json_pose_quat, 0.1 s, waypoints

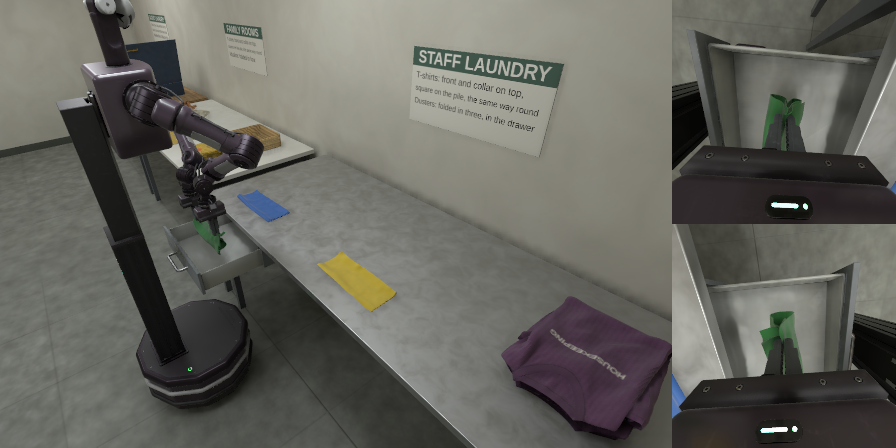R 194 -123 847, 0 -7 -100, -100 -1 0, 3. L 192 105 813, 0 0 -100, 100 1 0, 6. Base. Camera -159 -1478 1693, 49 69 -54, 80 -59 -4
{"right": {"position": [0.194, -0.123, 0.847], "rotation": [0.023, 0.711, -0.702, 0.025], "gripper": 0.003}, "left": {"position": [0.192, 0.105, 0.813], "rotation": [0.001, -0.704, -0.711, -0.002], "gripper": 0.006}, "base": [0.000, 0.000, 0.000]}

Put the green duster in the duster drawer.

{"right": {"position": [0.192, -0.118, 0.823], "rotation": [0.029, 0.711, -0.702, 0.030], "gripper": 0.005}, "left": {"position": [0.192, 0.105, 0.773], "rotation": [-0.001, -0.710, -0.704, -0.003], "gripper": 0.004}}
